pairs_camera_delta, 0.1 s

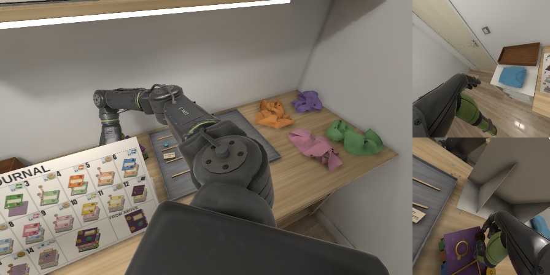R -324 71 717, 0 66 75, 13 74 -66, 11, tips 17 29 106, 18 65 109, 6 45 69, -10 42 62, -22 40 56. L -516 192 -54, 0 71 70, 97 18 -18, 96, tips 15 12 123, 21 -106 124, 4 -106 125, -13 -107 122, -28 -104 102. Base. Head -75 45. Camera 623, 0 -71 -70

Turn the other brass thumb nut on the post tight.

R: position x=+0 y=+0 z=+1 rotation rx=+0.0 ry=+0.0 rz=+0.1 grip=+5 thumb thumb_x=+1 thumb_y=-3 thumb_z=+0 index index_x=+1 index_y=+4 index_z=+0 middle middle_x=+0 middle_y=+0 middle_z=-1 ring ring_x=+0 ring_y=+0 ring_z=+0 little little_x=+1 little_y=+0 little_z=+0 | L: position x=+0 y=+0 z=+0 | base forward=+0 left=+0 turn_left=+0.0
